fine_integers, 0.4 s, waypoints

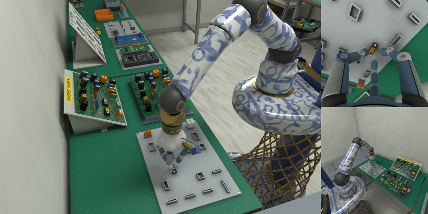R 534 268 49, 0 1 -100, 98 18 0, 30, tips 0 -23 146, 20 11 147, -20 11 147. Base. Camera 632 792 697, -10 -78 -62, -99 14 -2
53417,26839,4897,-20120,-24056,-86,3043,0,-2315,14623,2046,1132,14653,-2012,1137,14683,0,0,0

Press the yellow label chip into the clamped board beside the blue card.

53417,26839,2097,-20124,-24059,-99,2737,0,-2115,14623,1846,1032,14653,-1712,1037,14683,80,30,-1
